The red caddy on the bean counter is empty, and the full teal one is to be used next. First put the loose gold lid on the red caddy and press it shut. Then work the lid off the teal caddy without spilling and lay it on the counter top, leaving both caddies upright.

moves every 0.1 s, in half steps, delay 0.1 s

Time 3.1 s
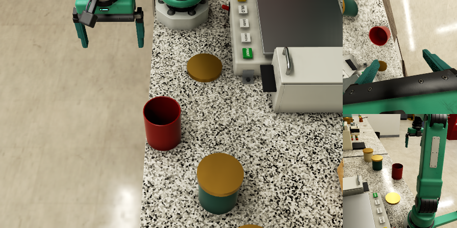C553 R464675428500600500400500502110

hold
R505506506
R516516515
R535532531
R555550548
R571568563
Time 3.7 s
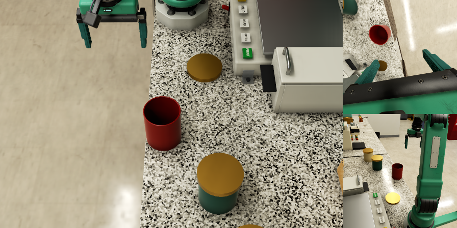C553 R466677430500600500400500502110

R581578572
R584582575
R585584577
R584584578
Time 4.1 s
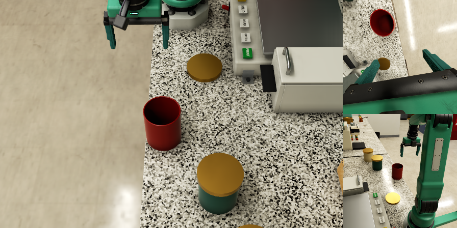C553 R478689441500600500400500502110

R583586577
R581588575
R583588574
R581590572
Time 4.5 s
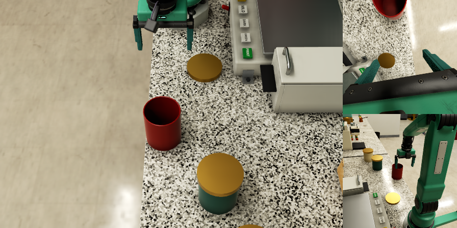C553 R492703453500600500400500502110

R580592574
R577594571
R574598570
R568596563
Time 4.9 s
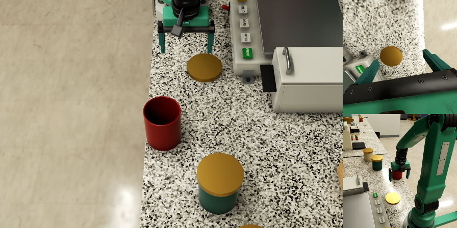C553 R505718465500600500400500502110

R557594554
R543580540
R527564525
R513540512
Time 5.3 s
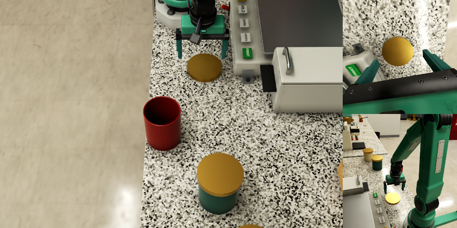C553 R515734475500600500400500502110

hold
R501508502
hold
hold
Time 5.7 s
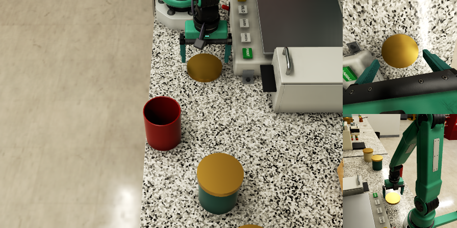C553 R517739476500600500400500502110

hold
R500510497
R499520496
R499532496
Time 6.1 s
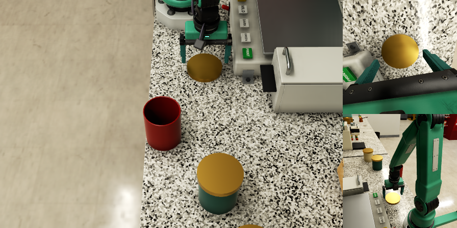C553 R517740476500600500400500502110

R499536498
R499532498
R500526500
R500516500
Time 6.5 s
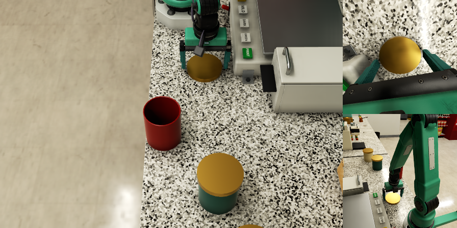C553 R517745476500600500400500502110

R500510500
hold
hold
hold
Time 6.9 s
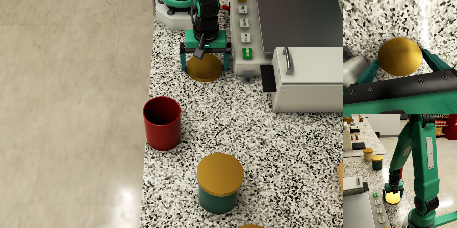C553 R517747476500600500400500502110

R500500500500500500478
hold
hold
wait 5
R500484500
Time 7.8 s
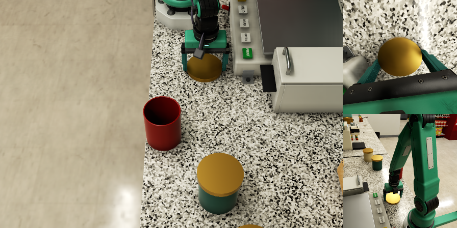C553 R517747476500600500400500502101

R499466496
R494436484
R487414469
R473402447
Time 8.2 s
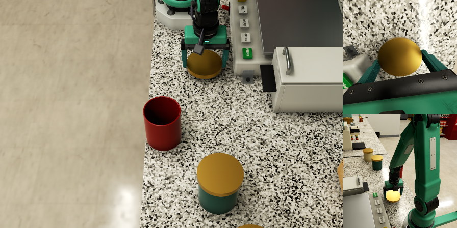C553 R516741474500600500400500502101

R463404426
R455416409
R450426397
R445438391
